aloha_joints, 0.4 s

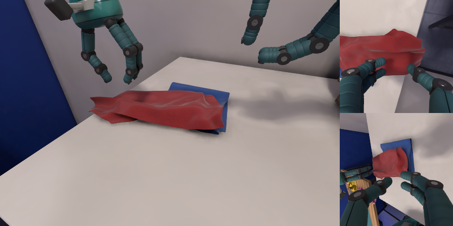R joints 114 49 -106 100 133 -35 139, 459 29 141, 1 57 -82, 0 -82 -57, 15, tips 0 -17 145, 12 16 147, -12 16 146. L joints 57 74 -46 111 91 -84 -35, 422 268 67, 1 -18 -98, -13 98 -18, 40, tips 0 29 146, 12 -28 147, -12 -28 147. Torso joints 481. Base. Head 26 35. Camera 187 38 193, 73 36 -58, 44 -90 0
[1.000, 1.284, -0.801, 1.937, 1.580, -1.467, -0.608, 0.31, 0.000, 0.029, 0.146, 0.012, -0.028, 0.147, -0.012, -0.028, 0.147, 1.989, 0.860, -1.846, 1.738, 2.323, -0.610, 2.432, 0.12, 0.000, -0.017, 0.145, 0.012, 0.016, 0.147, -0.012, 0.016, 0.146, 0.481, 0.000, 0.000, 0.000, 0.451, 0.618]

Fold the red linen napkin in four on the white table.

[1.051, 1.204, -0.866, 1.911, 1.486, -1.530, -0.476, 0.32, 0.000, 0.029, 0.146, 0.012, -0.028, 0.147, -0.012, -0.028, 0.146, 1.988, 0.860, -1.846, 1.738, 2.324, -0.610, 2.431, 0.12, 0.000, -0.017, 0.145, 0.012, 0.015, 0.147, -0.012, 0.016, 0.147, 0.481, 0.000, 0.000, 0.000, 0.451, 0.618]
